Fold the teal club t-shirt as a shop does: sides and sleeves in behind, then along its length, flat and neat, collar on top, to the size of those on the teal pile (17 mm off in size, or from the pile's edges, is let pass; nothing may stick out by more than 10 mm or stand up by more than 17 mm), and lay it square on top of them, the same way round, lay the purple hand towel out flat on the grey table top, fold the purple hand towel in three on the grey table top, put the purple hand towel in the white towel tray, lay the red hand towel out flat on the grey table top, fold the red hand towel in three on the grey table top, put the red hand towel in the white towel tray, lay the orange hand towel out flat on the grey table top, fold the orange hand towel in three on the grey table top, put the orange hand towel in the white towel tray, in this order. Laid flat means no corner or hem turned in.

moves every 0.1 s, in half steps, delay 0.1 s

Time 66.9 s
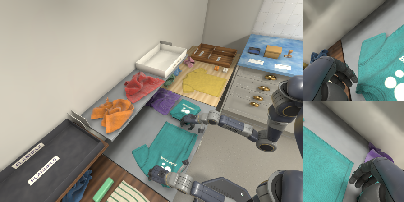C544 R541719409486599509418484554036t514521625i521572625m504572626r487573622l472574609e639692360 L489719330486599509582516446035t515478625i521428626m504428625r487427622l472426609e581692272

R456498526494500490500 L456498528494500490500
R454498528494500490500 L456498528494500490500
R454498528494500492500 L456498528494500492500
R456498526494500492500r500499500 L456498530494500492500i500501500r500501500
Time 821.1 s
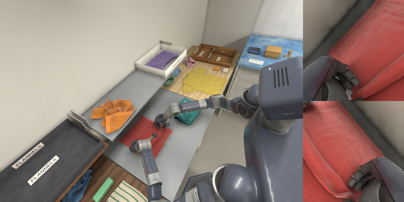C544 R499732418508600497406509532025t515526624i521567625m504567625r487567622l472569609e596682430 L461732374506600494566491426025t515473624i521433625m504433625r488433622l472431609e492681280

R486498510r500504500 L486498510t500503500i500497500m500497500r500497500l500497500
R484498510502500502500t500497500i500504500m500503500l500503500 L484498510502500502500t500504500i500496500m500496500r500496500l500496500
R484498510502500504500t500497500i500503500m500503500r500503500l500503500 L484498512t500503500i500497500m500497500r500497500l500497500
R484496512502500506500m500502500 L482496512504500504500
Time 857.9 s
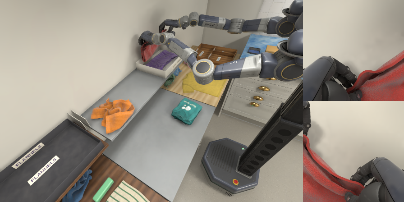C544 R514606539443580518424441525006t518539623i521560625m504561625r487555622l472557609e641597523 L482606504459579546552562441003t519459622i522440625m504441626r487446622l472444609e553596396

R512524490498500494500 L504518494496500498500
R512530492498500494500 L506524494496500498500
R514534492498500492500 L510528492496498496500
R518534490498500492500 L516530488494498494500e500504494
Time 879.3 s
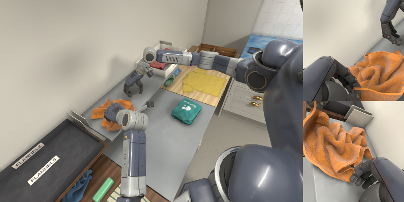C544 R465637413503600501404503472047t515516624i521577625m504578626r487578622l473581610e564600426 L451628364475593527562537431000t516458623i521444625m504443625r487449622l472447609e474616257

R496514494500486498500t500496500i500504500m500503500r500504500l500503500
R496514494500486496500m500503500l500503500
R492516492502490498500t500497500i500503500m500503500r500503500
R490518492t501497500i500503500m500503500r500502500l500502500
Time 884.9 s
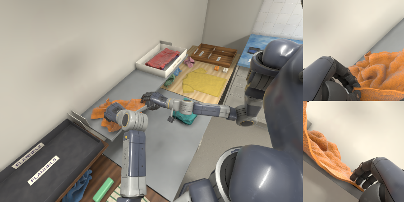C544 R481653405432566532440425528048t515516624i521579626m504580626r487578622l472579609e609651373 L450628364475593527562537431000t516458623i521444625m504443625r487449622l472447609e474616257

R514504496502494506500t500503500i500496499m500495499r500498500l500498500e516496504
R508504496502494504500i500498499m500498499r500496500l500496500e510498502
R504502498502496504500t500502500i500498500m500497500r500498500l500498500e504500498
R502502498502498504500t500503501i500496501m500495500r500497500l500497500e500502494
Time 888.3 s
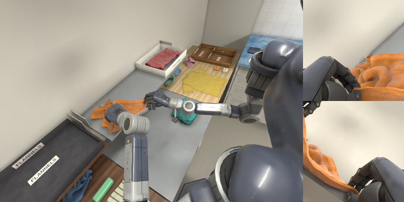C544 R482647404421553530450415520001t516541622i521558625m504556624r487553622l472555609e613649377 L451627363471590533560544433000t516458623i521444625m504443625r487449622l472447609e477620254

R516470492e514490528 L512490490510500510500
R514466494500498500500e510486532 L512490490512500510500
R512462494502498500500e510482542 L510488488514500512500
R512456494 L510482486516500514500
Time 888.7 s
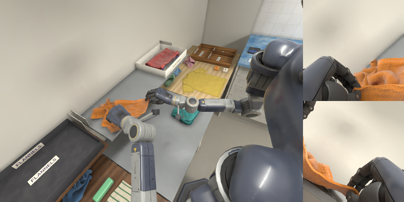C544 R484640403420553529450415518001t516541622i521558625m504556624r487553622l472554609e616646385 L453625361463583541555555438000t516458623i521444625m504443625r487449622l472447609e483626250

R512448496500498502500 L512476486516500514500
R512442496 L514470484516500514500
R512438496502498502500 L514466484516500514500
R510434494 L512464484516500514500e526516484
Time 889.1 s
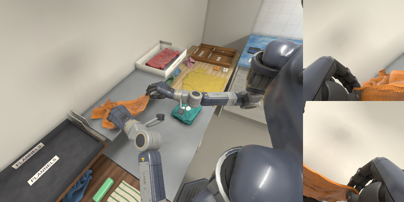C544 R487628402419552529451415517001t516541622i521558625m504556624r487553622l472554609e617641395 L455618358455573551549568445000t516458623i521444625m504443625r487449622l472447609e491632246

R510432496500498504500e490474546 L514462484514500514500e524512486
R510430494e488472544 L514458482514500514500
R512430492 L514456484516500512500
R512432492502498502500 L514456486516500512500
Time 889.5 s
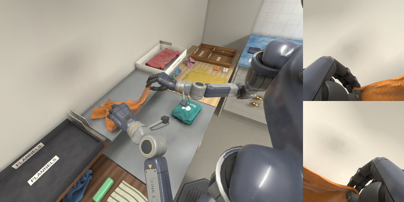C544 R489611401418551528452414516001t516541622i521558625m504556624r487553622l472554609e614634407 L457608355447560560540580455000t516458623i521444625m504443625r487449622l472447609e497635243

R514434494502498506500 L514454486514500512500
R514436494502500508500 L514452486510500510500
R514436490502500508500e482474532 L514446488508500508500
R514434490504500508500e482466536 L514440490510500508500
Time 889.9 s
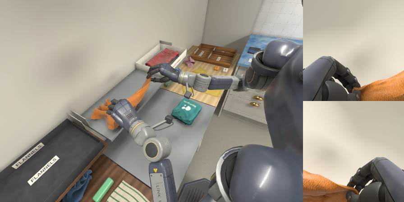C544 R491598400416547528456412515001t516541622i521558625m504556624r487553622l472554609e611628414 L460598353443553564535585460000t516458623i521444625m504443625r487449622l472447609e498636244

R514432490504500508500e480468532 L514438488510500508500
R514434490502500506500e478470528 L516438488508500508500
R516436490502500506500e476470526 L516438488508500508500
R518436490502500508500e478470524 L514438488510500508500
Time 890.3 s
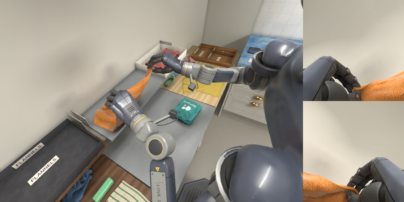C544 R494584398414542529460409513001t516541622i521558625m504556624r487553622l472554609e607621421 L462584351441545567530589466000t516458623i521444625m504443625r487449622l472447609e492633245

R518440488502500508500e480470524 L516442488510500508500
R516444488504500508500e480470522 L516446488510500508500
R516448490504500508500e482472516 L516450488508500508500
R516452490502500508500e484474514 L518452488506500506500
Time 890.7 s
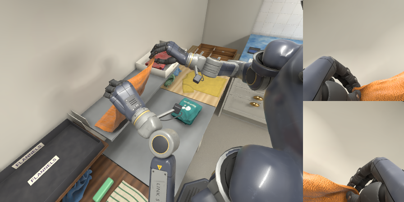C544 R497571396412537529465407511001t516542622i521558625m504556624r487553622l472554609e603614426 L465572349438537570524593472000t516458623i521444625m504443625r487449622l472447609e486628248

R516454488502500508500 L518454488506500506500
R516454488502500508500 L516456488506500506500
R518456488502502508500 L516458488506500504500e472468508
R518458488504500508500 L518458488506498504500
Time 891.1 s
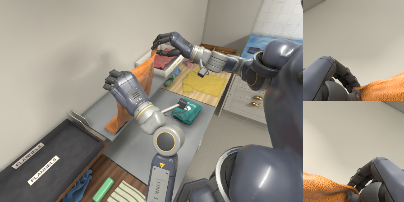C544 R500560394410530530471405510001t516542622i521558625m504556624r487553622l472554609e599609429 L469561346437531571521595477000t516458623i521444625m504443625r487449622l472447609e480622250

R518460488504500506500 L518460488506500506500
R518464488502500506500e490472512 L518462488506500506500
R520466486502500508500e490476508 L518464488506500506500
R518468488502500508500 L518468488506500504500
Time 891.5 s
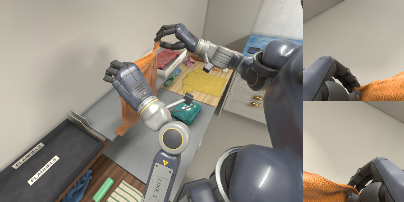C544 R503553392408526530475403508001t516542622i521558625m504556624r487553622l472554609e597603431 L472553344436526572517597481000t516458623i521444625m504443625r487449622l472447609e475617252

R512480492 L512480492
L506492496
hold
hold
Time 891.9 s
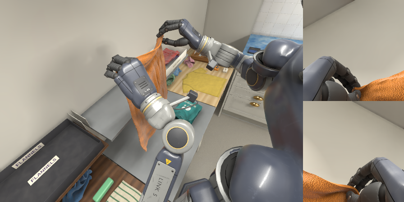C544 R505551391408524530477403508001t516542622i521558625m504557624r487553622l472554609e596601432 L473551344436524573516597482000t516458623i521444625m504443625r487449622l472447609e474615254

hold
hold
hold
hold
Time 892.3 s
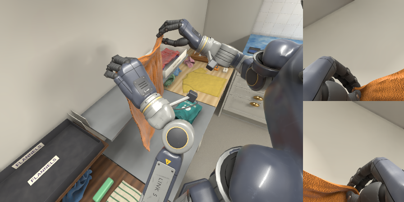C544 R505551391408524530477403508001t516542622i521558625m504556624r487553622l472554609e596601432 L473551344436524573516597482000t516458623i521444625m504443625r487449622l472447609e474615253

hold
hold
hold
hold
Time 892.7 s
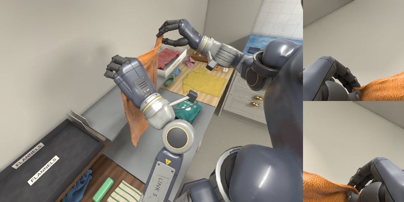C544 R505551391408524530477403508001t516542622i521558625m504556624r487553622l472554609e596602432 L473551344436524573516597482000t516458623i521444625m504443625r487449622l472447609e474615253

B499500500
B493498500
B482494500
B470491500
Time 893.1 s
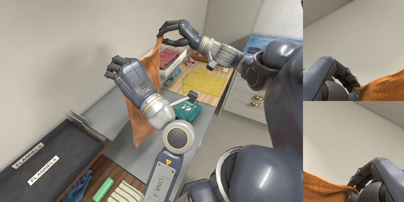C544 R506551390408525530476403508001t516542622i521558625m504556624r487553622l472554609e600601431 L475552343436525573517597482000t516458623i521444625m504443625r487449622l472447609e477615253

L520494494500500502500 B459488500
B451485500
B445483500
B441482500
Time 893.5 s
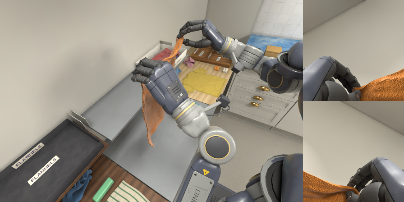C544 R530551383408524530477403507001t516542622i521558625m504556624r487553622l472554609e620601425 L498551336436524573516597482000t516458623i521444625m504443625r487449622l472447609e498615246

B440481500
B441481500
B445483500
B451485500
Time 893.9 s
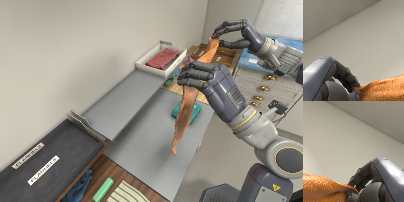C544 R556551376408524530477403508001t516542622i521558625m504556624r487553622l472554609e647602417 L524551329436524573516597482000t516458623i521444625m504443625r487449622l472447609e524615239

B459487500
B468490501
B480494501
B492498500
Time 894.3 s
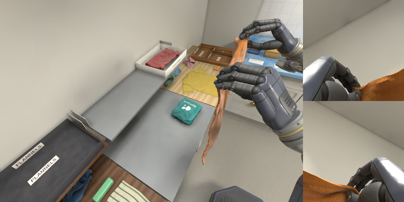C544 R571550372408524530477403508001t516542622i521558625m504557624r487553622l472554609e661602413 L540550324435524572516597482000t516458623i521444625m504443625r487449622l472447609e539615234

hold
hold
hold
hold
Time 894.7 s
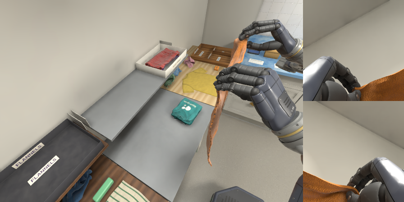C544 R568551373408525530476403508001t516542622i521558625m504556624r487553622l472554609e661602413 L537551325436525572517597482000t516458623i521444625m504443625r487449622l472447609e539615234

hold
hold
hold
hold
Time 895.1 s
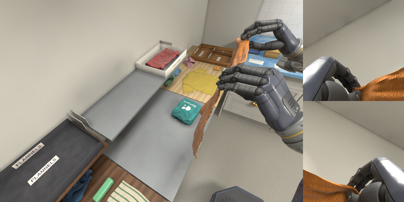C544 R571551372408524530477403508001t516542622i521558625m504556624r487553622l472554609e661601413 L539551324436524573516597482000t516458623i521444625m504443625r487449622l472447609e539615234

hold
L500500498
hold
R506502496 L506502496
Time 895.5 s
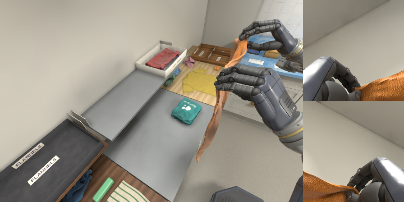C544 R569551372408524530477403508001t516542622i521558625m504556624r487553622l472554609e661602413 L538551324436524573516597482000t516458623i521444625m504443625r487449622l472447609e539615234

R506512496e500514500 L506512498e500514500
R504524498e500526500 L504524498e498524502
R502534500e498534502 L500532498e498534502
R500540500e500542500 L500540500e500542500
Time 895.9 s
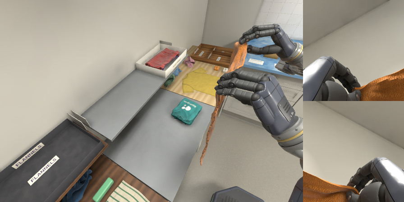C544 R570557372408524530477403508001t516542622i521558625m504556624r487553622l472554609e661607413 L539557324436524572516597482000t516458623i521444625m504443625r487449622l472447609e539620234

R500548498e502552496 L502548500e508552498
R502546498e504552496 L504546498e510554496
R506540496e502544498 L504540496e506546498
R506538496e500540500 L504538496e502542498
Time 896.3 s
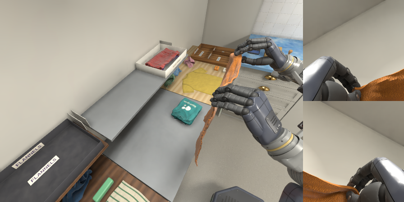C544 R570566372408524530477403508001t516542622i521558625m504556624r487553622l472554609e662618412 L539566324436524573516597482000t516458623i521444625m504443625r487449622l472447609e541631234

R502540498e500542500 L502538498e500540500
R500538500e498540500 L502538500e498538500
R500538500e500540500 L502538500e500540500
R502536498e500538500 L502538498e500540500
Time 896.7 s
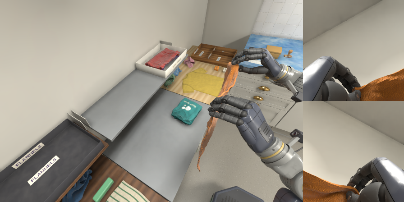C544 R570575372408524530477403508001t516542622i521558625m504556624r487553622l472554609e662627412 L539575324436524573516597482000t516458623i521444625m504443625r487449622l472447609e541640234

R504536498e498536502 L502536498e498536500
R504538496e498540500 L502538498e498538500
R502540498e500544500 L502540498e502542500
R502538498e500540500 L502538498e500540500
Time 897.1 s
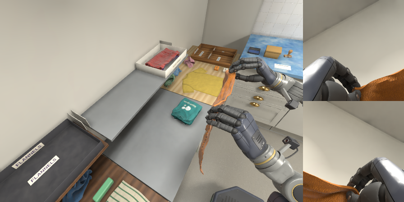C544 R570584372408524530477403508001t516542622i521558625m504556624r487553622l472554609e662635412 L539584324436524573516597482000t516458623i521444625m504443625r487449622l472447609e541649234

R502538498e500538500 L504538498e500540500
R502538498e500540500 L504538498e502540500
R502536498e500538500 L502536498e498538500
R504536498e500538500 L502536498e498538500
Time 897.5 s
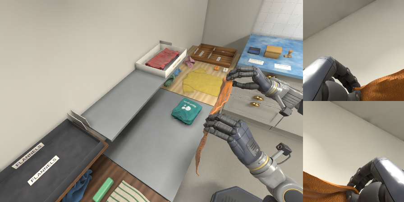C544 R570593372408524530477403508001t516542622i521558625m504556624r487553622l472554609e662644412 L539593324436524573516597482000t516458623i521444625m504443625r487449622l472447609e541657234

R502538498e500540500 L502538498e500540500
R502536498e500538500 L502538498e500538500
R502538498e500540500 L502538498e500540500
R502538498e500540500 L502536498e498538502
